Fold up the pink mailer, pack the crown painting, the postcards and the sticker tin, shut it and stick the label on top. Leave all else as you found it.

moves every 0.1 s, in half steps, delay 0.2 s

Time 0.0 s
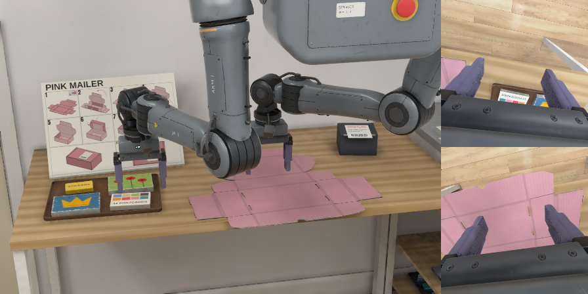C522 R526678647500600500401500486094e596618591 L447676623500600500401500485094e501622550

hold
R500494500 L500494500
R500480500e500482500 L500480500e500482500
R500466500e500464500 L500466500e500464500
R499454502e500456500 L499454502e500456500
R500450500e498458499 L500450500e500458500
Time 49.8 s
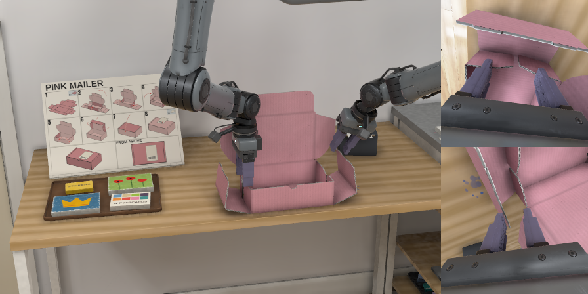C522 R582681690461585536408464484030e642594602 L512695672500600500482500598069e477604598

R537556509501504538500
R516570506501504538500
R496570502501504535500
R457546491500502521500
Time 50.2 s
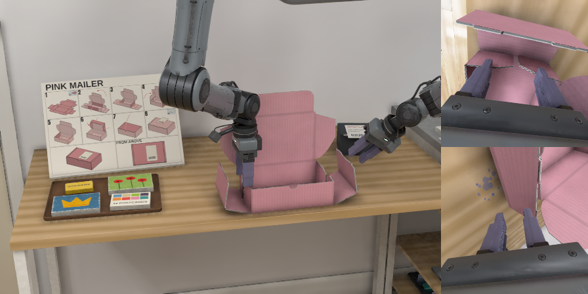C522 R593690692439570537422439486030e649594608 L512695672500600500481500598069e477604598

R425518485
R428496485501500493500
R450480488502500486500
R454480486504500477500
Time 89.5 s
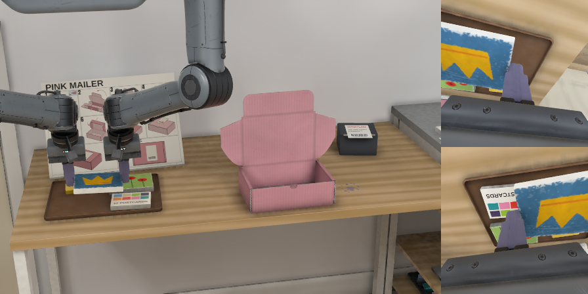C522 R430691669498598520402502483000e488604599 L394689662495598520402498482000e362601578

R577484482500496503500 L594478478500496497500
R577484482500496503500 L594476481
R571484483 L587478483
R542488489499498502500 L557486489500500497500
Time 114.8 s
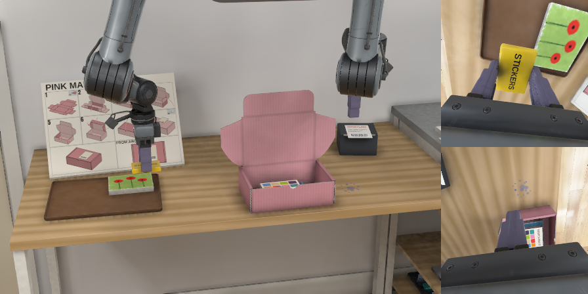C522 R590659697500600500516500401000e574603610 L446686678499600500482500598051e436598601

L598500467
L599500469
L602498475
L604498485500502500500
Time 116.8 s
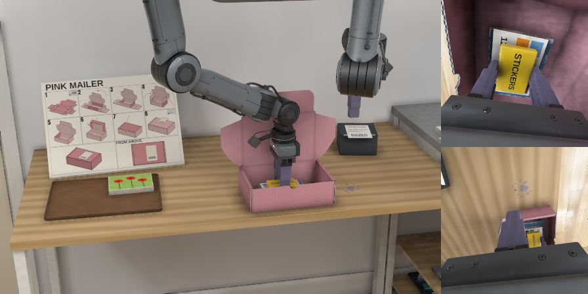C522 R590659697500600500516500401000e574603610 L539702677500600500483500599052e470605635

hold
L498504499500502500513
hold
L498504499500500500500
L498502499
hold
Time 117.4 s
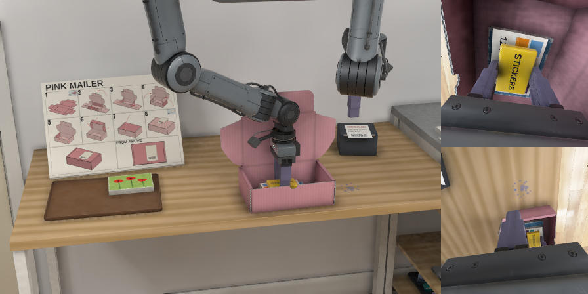C522 R590659697500600500516500401000e574603610 L539702677500600500484500599052e470605636

hold
L498492499
L498454499
L494418498
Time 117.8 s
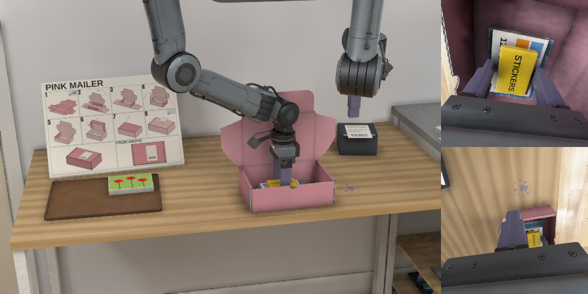C522 R590659697500600500516500401000e574603610 L539702677500600500484500599064e470605636

L472412489
L448422478
L427438468
L423452467
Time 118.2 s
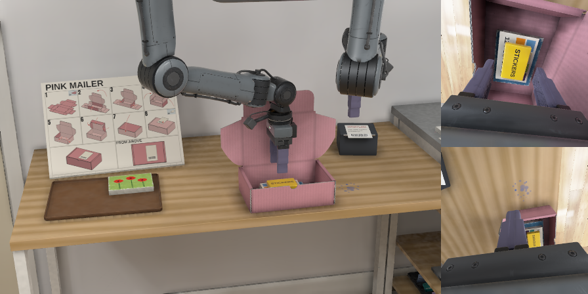C522 R591659697500600500516500401000e574603610 L535685676500600500484500599064e463606630

L449474479
hold
hold
hold
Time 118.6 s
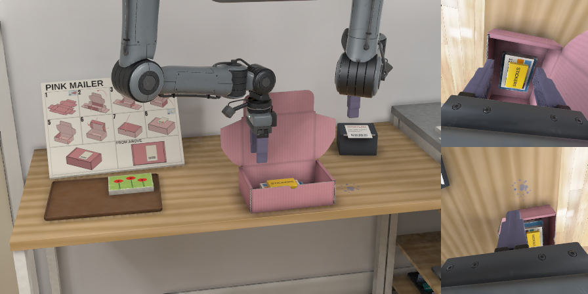C522 R590659697500600500516500401000e574603610 L522677670500600500484500599064e450605619

L498500499
B495493505
B488481514
B481468522
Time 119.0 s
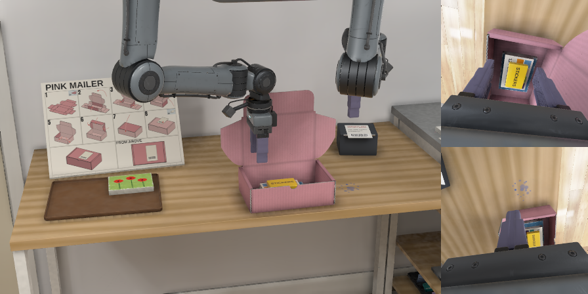C522 R590659697500600500517500401000e574603610 L522677670500600500484500599064e450605619

B475458528
B473454531
B473456531
B477462526
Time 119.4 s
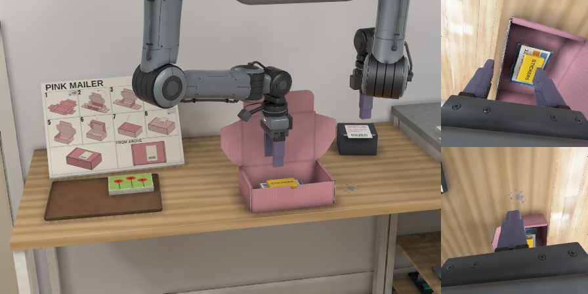C522 R600659693500600500524500403000e587603606 L534677661500600500477500597064e463605607

B483472519
B491485511
hold
hold
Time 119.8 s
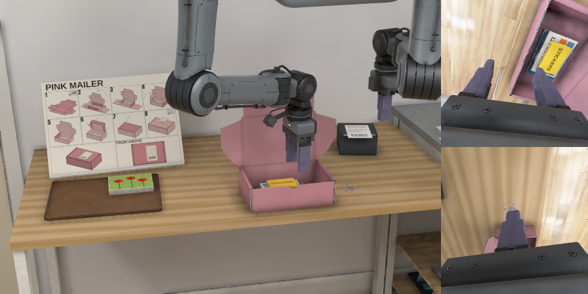C522 R611659689500600500531500405000e605603602 L547677653500600500470500595064e481605592

hold
hold
hold
hold
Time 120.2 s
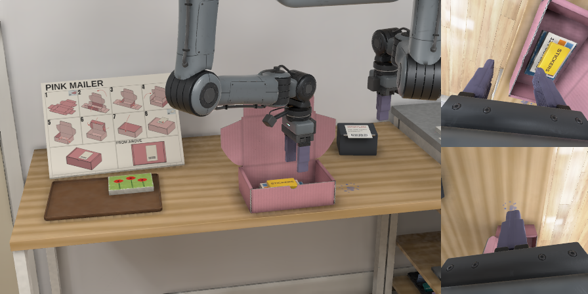C522 R609659689500600500531500405000e606603602 L546677653500600500469500595064e482605592

R470496501500502500535 L463484518500502500471
R443492501500506500500 L430466537500506500500
R432490502500506500500 L415460542498508499500
R435490501498506499500 L418462542498506499500
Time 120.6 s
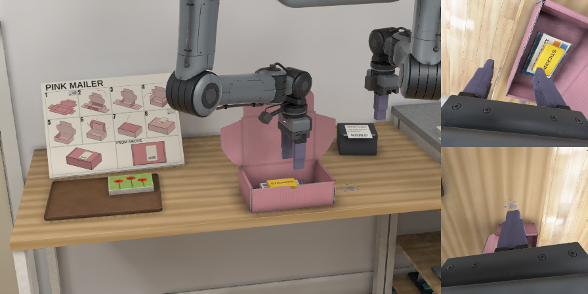C522 R605658689500600500530500404000e607604602 L541674656500600500471500596064e482605590

R439490503498508499500 L419462541500506500500
R438490507499508502500 L416460544500506500500
R438492513499506502500 L416460544499506502500
R442492524500506500500 L419462544499506502500
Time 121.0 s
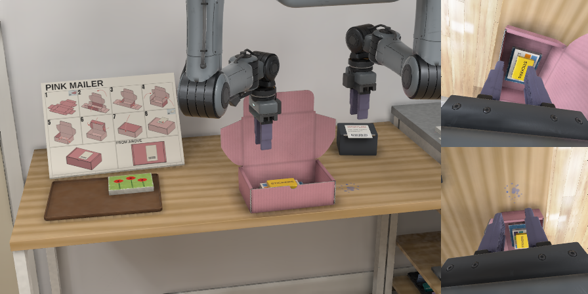C522 R591656690501600499524499403035e610604604 L522665666501600500476501597035e488604583

R456498538500506500500 L424464550500506500500
R469504547499506502500 L431468557500506500500
R478516547499506502500 L452482575500506500500
R484528539 L476504585499506502500
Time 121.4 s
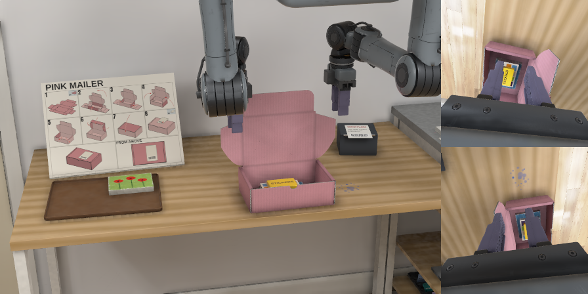C522 R580656697500600499519499402035e609605612 L504657676501600499481502598035e498605586

R492544525500502500500 L491542564
R495554512500502500500 L498570533
R499536502 L499554507
R500510500
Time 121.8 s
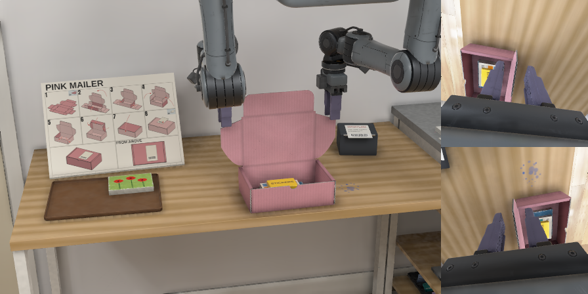C522 R577663704500600498517498401035e609606622 L499662691501600498484502599035e498606603

hold
L498500499
R500500500500500500493 L498500499500500500493
L500500500
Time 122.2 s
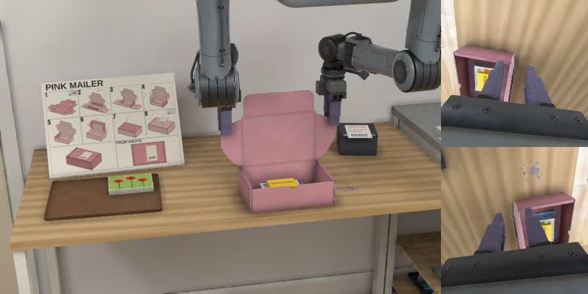C522 R577666704500600498516498401035e611606623 L499666692501600498484502599035e494606604

hold
L500500500500500500493
L500500500500500500493
R500500500500500500493 L500500500500500500493
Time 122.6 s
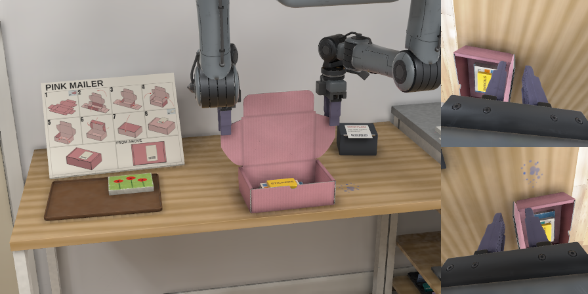C522 R577666704500600498516498401035e611606623 L499666692501600498484502599028e494606604

L500500500500500500493
R500500500500500500493 L500500500500500500493
L500500500500500500494
R500500500500500500495 L500500500500500500496
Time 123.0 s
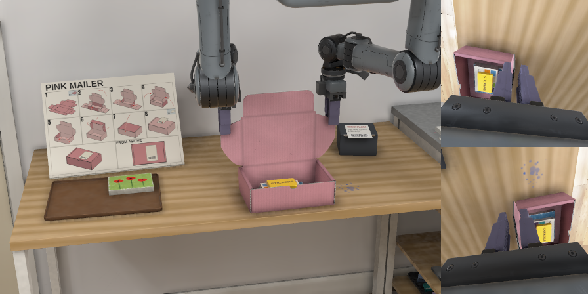C522 R577666704500600498516498401015e611606623 L499666692501600498484502599010e494606604

L500500500500500500497
R500500500500500500497
hold
R500500500500500500497 L500500500500500500497
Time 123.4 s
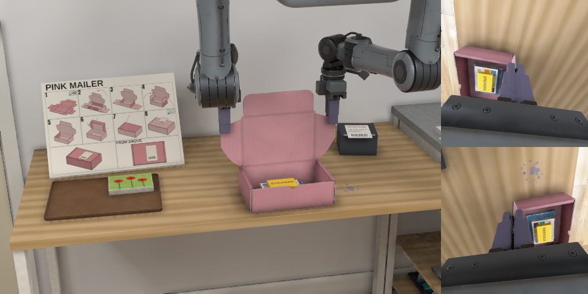C522 R577666704500600498516498401003e611606623 L499666692501600498484502599002e494606604

hold
hold
R501500498502504501504 L500500500501498498504
R501500490504516501500 L502500491503484500500
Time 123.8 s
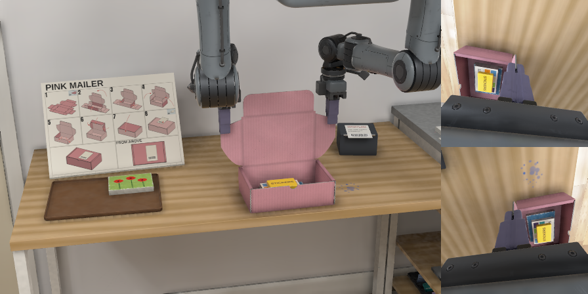C522 R577666704500600498516498401002e611606623 L499666692501600498484502599002e494606604

R502500483506530500500 L503500481506470500500
R501502477506536502500 L505500476507464501500
R501502477506538502500 L507500477506462500500
R500502479504538501500 L509502481506462500500
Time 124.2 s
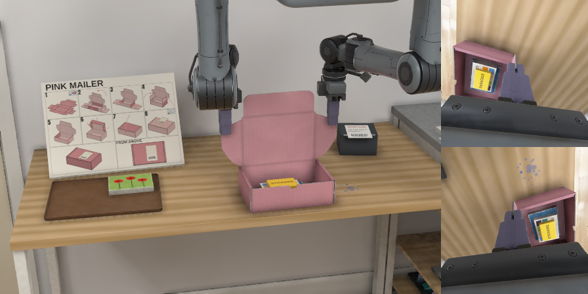C522 R577666702500600501500501400002e613606620 L500666689500600501469499595002e493606601

R499502477504538501500 L510502482506462500500
R497502479506538502500 L512502481506462500500
R496504478506538502500 L512504481507462498500
R494504479505538504500 L513504482505462497500
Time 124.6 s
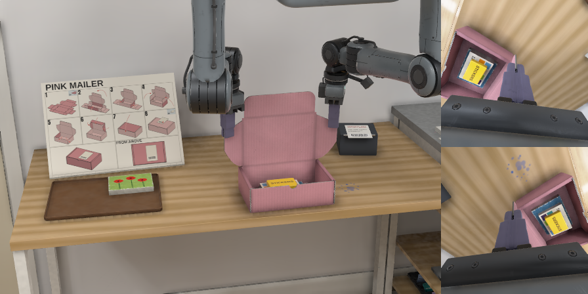C522 R576667697499600506471505404002e618606615 L501667685499600506443495582002e490606593

R493504481505538504500 L512504484505462497500
R492504482505536504500 L513504485505464497500
R492504482505536504500 L513504485505464497500
R492504482503538505500 L515504486505462497500
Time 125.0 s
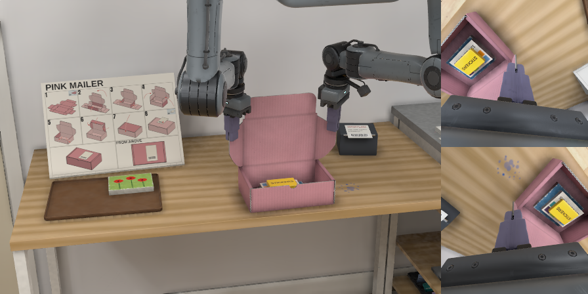C522 R575667692498599511445508417002e624605611 L504667681499599511421492561002e487605587

R489504482505538507500 L516504488507462495500
R489504485505536507500 L516506488507464495500
R489504485505536507500 L518506489507464495500
R488504487505538507500 L516504490505464494500
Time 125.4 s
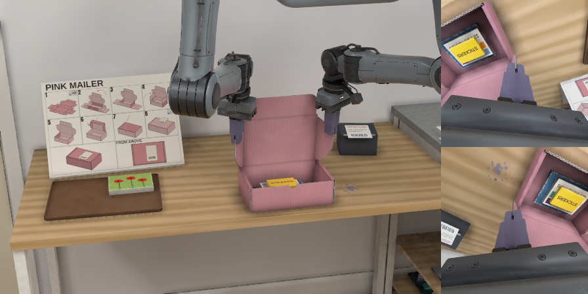C522 R573668688497599515423508437002e629604609 L508668678498599515407492536002e483604584

R488504487503536508500 L518504492507464492500
R486504488503536508500 L517506493507462492500
R486504488505538510500 L518506495507464492500
R485504490505536510500 L517504496507464492500
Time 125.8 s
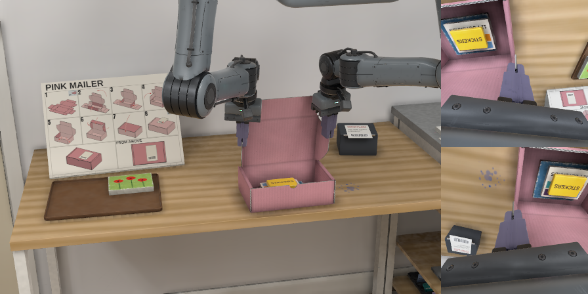C522 R570669685497598520408505461002e631603609 L511669676497598520400496508002e480603582

R484506491505534510500 L515506495509466492500e515500492
R492514485516520509500 L511514488518480497500
R501522477529506507500e534488479 L508522478528494501500
R505526473532502506500e534486474 L505526473531498504500
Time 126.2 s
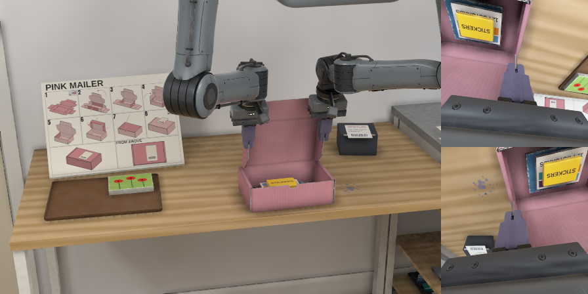C522 R567670683496596526401499486002e632603609 L515670675496596526402501482002e481603581

R504528474532500506500 L504528474533500505500
R504528480533498505500 L503530479532502506500
R506530481533498502500 L503530479532504506500
R506530484533496502500 L500532482532506509500
